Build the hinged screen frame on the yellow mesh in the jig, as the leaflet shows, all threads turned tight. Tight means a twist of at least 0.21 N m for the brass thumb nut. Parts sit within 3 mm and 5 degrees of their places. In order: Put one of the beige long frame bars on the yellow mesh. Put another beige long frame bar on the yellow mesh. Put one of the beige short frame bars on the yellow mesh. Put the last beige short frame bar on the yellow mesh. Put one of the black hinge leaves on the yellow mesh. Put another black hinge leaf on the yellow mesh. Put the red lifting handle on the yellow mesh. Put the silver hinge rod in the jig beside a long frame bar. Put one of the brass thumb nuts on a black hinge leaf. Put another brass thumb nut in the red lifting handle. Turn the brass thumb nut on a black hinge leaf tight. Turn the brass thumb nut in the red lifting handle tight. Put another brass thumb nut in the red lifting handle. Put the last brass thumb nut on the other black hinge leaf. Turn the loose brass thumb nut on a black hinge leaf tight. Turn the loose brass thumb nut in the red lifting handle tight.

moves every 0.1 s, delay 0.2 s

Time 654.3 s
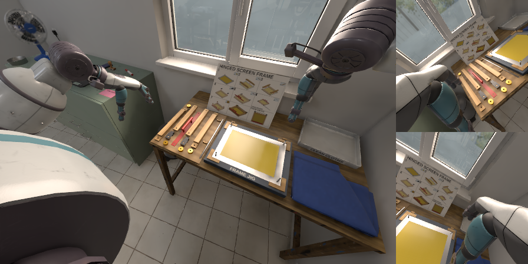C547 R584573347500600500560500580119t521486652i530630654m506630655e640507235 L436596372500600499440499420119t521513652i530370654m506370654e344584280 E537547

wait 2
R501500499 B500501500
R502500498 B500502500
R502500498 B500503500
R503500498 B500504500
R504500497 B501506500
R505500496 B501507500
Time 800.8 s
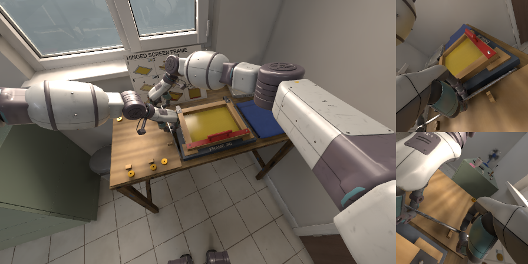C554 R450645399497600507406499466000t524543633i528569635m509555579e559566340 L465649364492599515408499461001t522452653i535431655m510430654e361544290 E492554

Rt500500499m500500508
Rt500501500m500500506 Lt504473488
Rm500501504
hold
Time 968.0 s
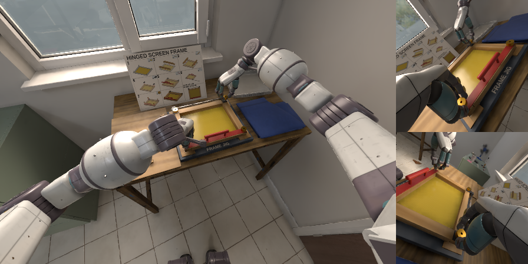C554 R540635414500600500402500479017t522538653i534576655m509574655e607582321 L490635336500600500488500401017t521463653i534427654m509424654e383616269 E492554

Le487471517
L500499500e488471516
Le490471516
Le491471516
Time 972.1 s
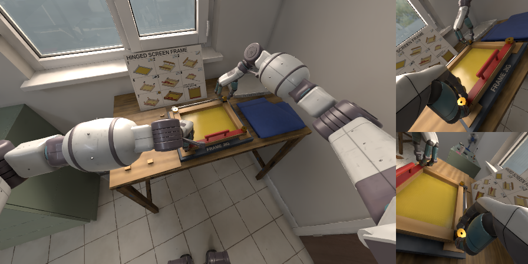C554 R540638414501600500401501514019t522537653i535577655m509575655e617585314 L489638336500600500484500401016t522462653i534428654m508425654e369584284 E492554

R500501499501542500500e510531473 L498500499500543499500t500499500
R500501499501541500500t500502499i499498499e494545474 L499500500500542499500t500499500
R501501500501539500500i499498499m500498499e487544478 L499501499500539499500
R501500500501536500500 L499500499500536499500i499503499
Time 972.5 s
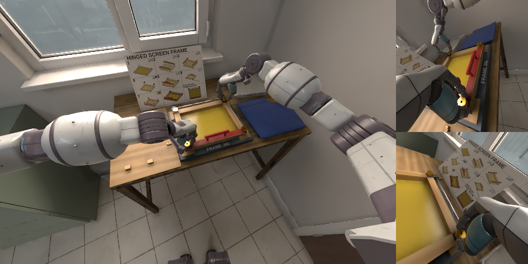C554 R540638414500600499421501562020t521536653i535577655m509575655e623591306 L489639336499600500438499421019t522464653i534425655m509423654e362574282 E492554

R500500499501534499500t501503500i499497499 L499500500499534499500i499504499
R500500499501532499500t501502500i499499500m499498499 L499500500499533499500t500498500m500503499e506476515
R499501499501532499500t502505500i499498500m499497499 L499500500499532499500
R499500499500533499500t501504499m500498499 L499500500500533500500t500501499i499502498m500500499
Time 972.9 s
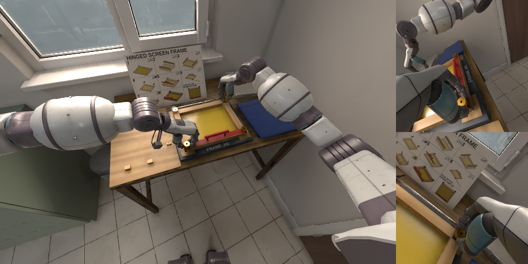C554 R540638414499600500469500595019t520536653i534577654m510574655e617605300 L488639335499600500405499469019t522464653i534426655m509423654e361560286 E492554

R498501499500536499500t500501500i500499500m501500501 L499501500500536500500t500505499i500497498m500495499e516525509
R498501500500538499500t500499500i501500500m501502501 L499500500499538500500t500509500i500490499m500491500e521535510
R497500499500527499500i500501500 L498500500499527500500t500507500i500488499m500491500
R498500500500509498500t501499500i500502500m500502500 L500499501500510501500t500503501i500491501m500495501
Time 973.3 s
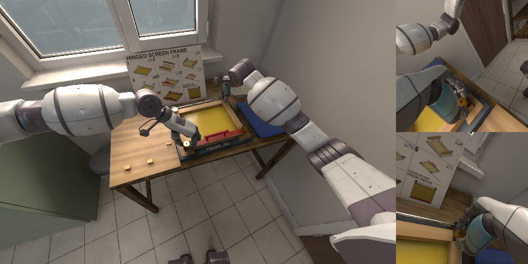C554 R540638414499600500517500598019t519536653i534577655m510573655e607611302 L488639335500600501402500519024t522466653i534424653m509420653e367567291 E492554

R499500500500489498500t501499499m500502499 L501500500500489501500t500499500i500497501
R500500499500472499500t501497499i500504499m500505499 L502500499499472501500
R500500499500463500500t502494500i500506500m500510500 L500500499500463500500m500501500
R500500500499461501500i500506500 L500499499500462499500
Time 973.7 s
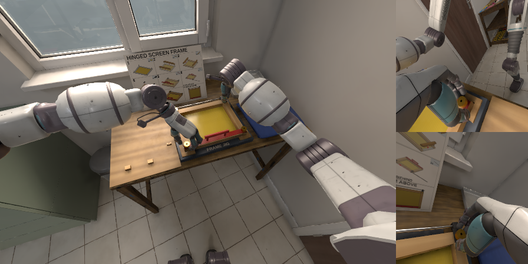C554 R540638414500600500527500596024t519533653i534579655m510576655e606611302 L488639335500600500404500529038t522471653i534413654m509413654e368567291 E492554

R500500500499461501500t501498500 L500500499500462499500e486522474
R501500500499462502500t500501500m499502500 L500501500500462499500e493538472
R500501500500461502500e517480505 L500502500500461500500
R500499500500461502500 L500499501501461500500
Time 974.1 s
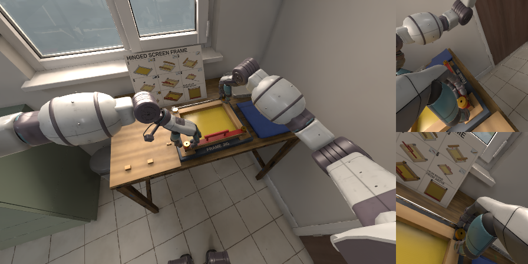C554 R540638414502600500473501596036t521528653i534585655m510585655e616605300 L488639335499600499403499476036t522470653i534414654m509414654e361570283 E492554

R501500500499461502500 L501500500501461500500
R500500500499460502500 L501499500501460500500
R500499501499458501500 L501500500501458500500
R500500501499456501500 L501500501501456501500
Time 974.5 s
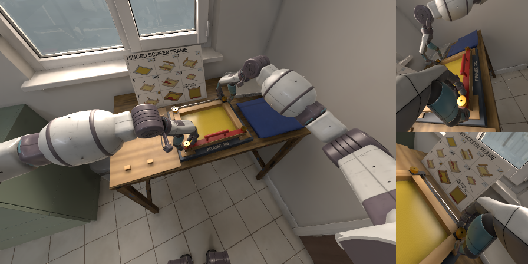C554 R540638414501600500422501563036t521530653i534586655m509586655e619597305 L488639335500600499436499424036t522470653i534414654m509414654e363586276 E492554

R500500501499454501500 L501500500501454501500e537536513
R499501500499453501500t500501500i500499500m500498500 L501500500501453501500m500501500e542528520
R499499500499463500500t500504500i500495500m500495500 L501499500501463501500t500496500i500504500m500504500e535518520
R499498500499476500500t500504500m500495500 L501499500501476501500t500493500i500507500m500504500
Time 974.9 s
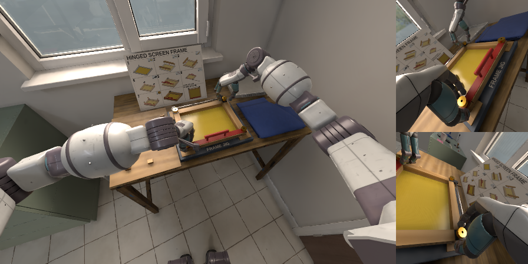C554 R541638414500600501401500512036t521530653i534586655m509586655e611593313 L488639335500600499485499401036t522470653i534414654m509414654e372597278 E492554

R499500499499484500500t500504500i500495500m500494500 L501500499500484502500t500496500i500504500m500505500
R499499500499486500500t500503500i500495500m500499500 L501499499500486501500t499497500i500504500m500505500
R500499500499486499500t500503500 L501499501500486501500t499498500i500503500
R500500500499486499500t500503500 L500501501500486501500t500497500
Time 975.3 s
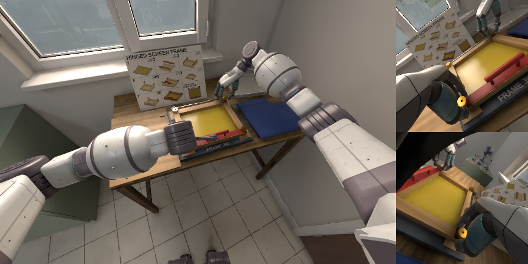C554 R540638414499600500404500472027t521534653i534581655m509581655e601588321 L488639335500600500526499403026t522465653i534419654m509419654e384604283 E492554

R500500501500486499500t500501500m500499499 L502501500500486501500t500499500i499500500e515502510
R500500500500487500500t500503499i499497499m500496498 L502500500500486500500t501491498i499503499m500504498e506475526
R500500501500486500500t501509498i499494498m500494498 L502499500500486500500t502484495i499507497m499508496e501448542
R500501501500486500500t501513496i498492497m500492497 L500500500499486500500i499508498e502439545
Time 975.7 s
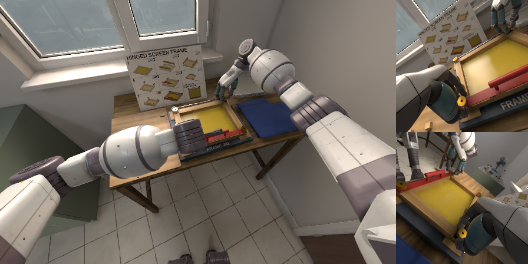C554 R540638414500600500412500453023t521537653i534578655m509581655e594585326 L489639335500600500545500411022t521464653i534421654m509422654e390608285 E492554

R500500501500485499500t501509497i499494498m500495498 L500499501499485500500t502486496m499510497e507443540
R500500500500485499500t500510497i499493498m500494498 L500499501499485500500t502486496i499507498m500509497e511452533
R500500500499485499500t500511497i499492498 L500499501499485500500i499507498e514459527
R500500500499486500500t500514496i499491498m500493498 L500499501499485500500t502487497i499506499m500507498e515465522
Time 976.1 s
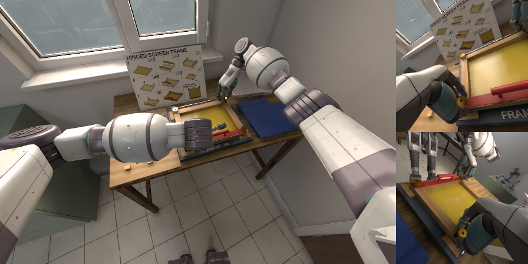C554 R540638414500600500425500434018t522539652i534577654m509579654e586580331 L489639335500600501564501424018t521461652i533423654m508423654e393581305 E492554

R500500501500485500500t501514496i499492498 L500499501499485500500t502488497i499505499e515470519
R500500501500486499500m499492498 L500499500499486500500t503489497i499504499m500506498e514475516
R500500500500492499500t501512497m499492498 Lt503490498i499503499m500505498e510482511
Rt501511497i499493498m499493498 L500499500499497500500t502492498i499502499m500504498e505486506
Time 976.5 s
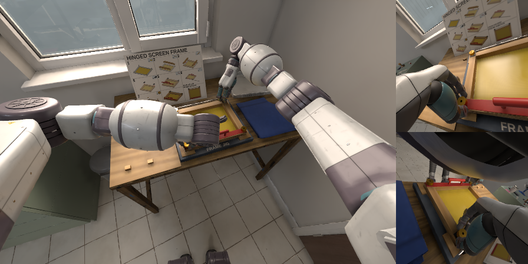C554 R540638414499600500439499421018t521539652i534576654m509579654e581577333 L489639336500600501578501437018t520462653i533424654m508423654e397571311 E492554

R500500500t501510497i499494498m500494498 Lt502493498
Rt500510498m500495498 Lt501494499m500503499
Rt500509498i499495498 L500500500
Ri499496499m500496498 Lt501493498
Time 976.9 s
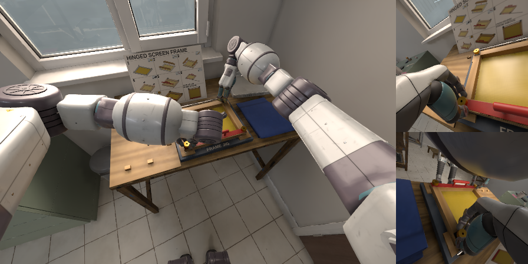C554 R540638414500600499445500417018t522538652i534575654m509578654e579576334 L488639336500600500582500443019t521462653i533423654m508423654e400565314 E492554

R500500500500504500500t500508498 L500500500500505500500
R500501500500522500500t500507498m500496499 L501500500500522500500t501493498e487482498
R500501500501540500500 L501499499500540500500
R501500499501549500500 L501499499500549500500t501492498m500505498e464463488
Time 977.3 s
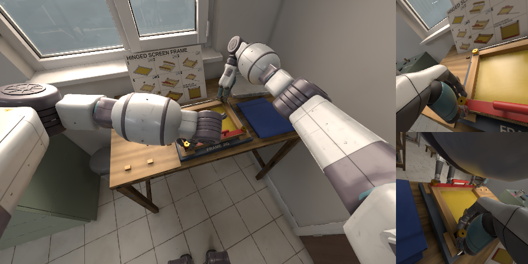C554 R540638414501600499435500424018t521538652i534576654m509579654e583578332 L489639336500600500574500433019t521462653i533423654m508423654e398563314 E492554

R501501499501551500500i499496499e556529465 L501500499500551499500t501491498i500504499e460464483
R501501499501551501500 L500500499500551499500e457466477
R501501499501550501500 L499499499500550498500m500506498e457469473
R501501499501549501500 L499499499500549498500e462470473
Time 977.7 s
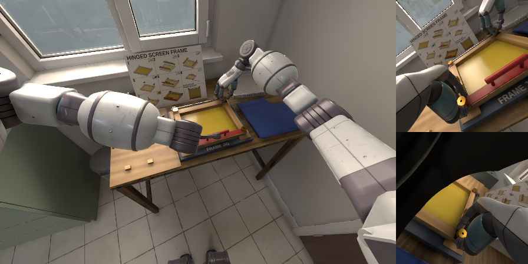C554 R540638414502600499403502477018t521538652i534576654m509579654e599587323 L489639336498600500521500402019t521462652i533423654m508423654e387551310 E492554

R500501499501549501500e527529463 L500500499500548498500t501492498e469469477
R499500499502548501500t502506499e505545463 L500500499500547498500
R500501499502546501500m500495498e493547467 L500500499499546498500t501494498m500505498
R501501500502543500500i499497499 L500499499499542499500
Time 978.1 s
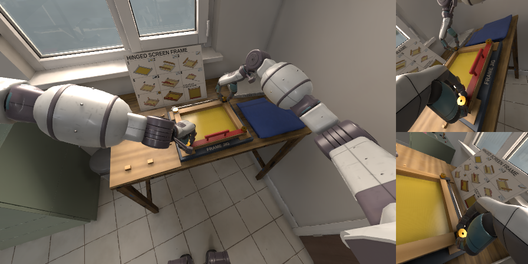C554 R540638413501600499415501553018t521538652i534576654m509579654e614601305 L488639335498600501445500417018t521461652i534423654m508423654e371534299 E492554

R501501500501540499500 L501499499499538499500
R501501500501536499500 L501500499499535499500
R501500500501527499500t500505499m500496499 L501499500499526499500t501492498m500507497e556438522
R501500500501518499500 L501499500499515500500t501491498e538462514
